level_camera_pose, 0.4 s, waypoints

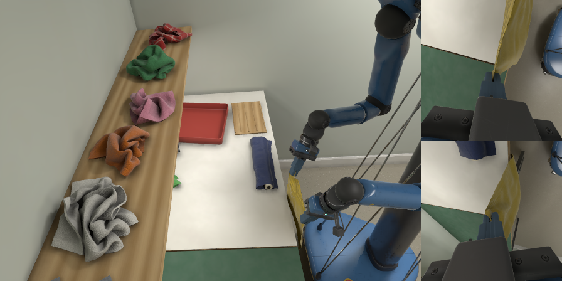R 250 927 795, -39 85 -35, 91 41 -1, 2. L 247 925 583, -40 90 19, 91 41 0, 2. Base. Camera 1855, -5 68 73, 100 8 0
R563732449461585465591541499002 L562731396460590519591541500002 B500500500

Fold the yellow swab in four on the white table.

R549737449462585464592540498000 L549737396461590520591540499000
